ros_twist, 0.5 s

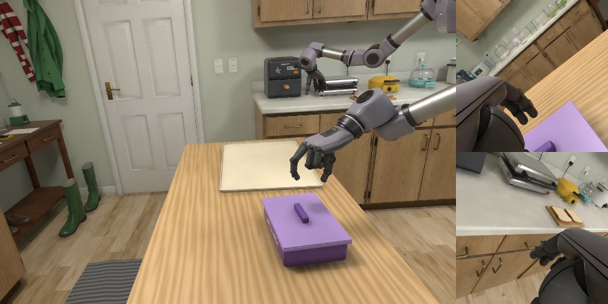R 585 -422 180, 5 -2 -100, -32 -95 0, 96, tips 15 -12 123, 26 105 124, 5 106 125, -16 106 122, -40 102 103. L 355 602 146, 16 20 -97, -79 -56 -25, 62, tips 15 -8 124, 24 -84 126, 5 -85 125, -11 -40 65, -27 -38 59. Base. Camera 209 1276 475, 46 -81 -36, -88 -47 -6

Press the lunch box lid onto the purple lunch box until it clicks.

right_twist: {linear: {x: 0.000, y: 0.000, z: 0.000}, angular: {x: 0.00, y: 0.00, z: 0.00}}
right_gripper: {position: 0.096}
right_thumb: {thumb_x: 0.000, thumb_y: 0.000, thumb_z: 0.000}
right_index: {index_x: 0.000, index_y: 0.000, index_z: 0.000}
right_middle: {middle_x: 0.000, middle_y: 0.000, middle_z: 0.000}
right_ring: {ring_x: 0.000, ring_y: 0.000, ring_z: 0.000}
right_little: {little_x: 0.000, little_y: 0.000, little_z: 0.000}
left_twist: {linear: {x: -0.025, y: -0.047, z: 0.038}, angular: {x: 0.12, y: -0.09, z: 0.03}}
left_gripper: {position: 0.063}
left_thumb: {thumb_x: 0.000, thumb_y: 0.000, thumb_z: 0.000}
left_index: {index_x: 0.000, index_y: 0.000, index_z: 0.000}
left_middle: {middle_x: 0.000, middle_y: 0.000, middle_z: 0.000}
left_ring: {ring_x: 0.000, ring_y: 0.000, ring_z: 0.000}
left_little: {little_x: 0.000, little_y: 0.000, little_z: 0.000}
cmd_vel: {linear: {x: 0.000, y: 0.000}, angular: {z: 0.000}}
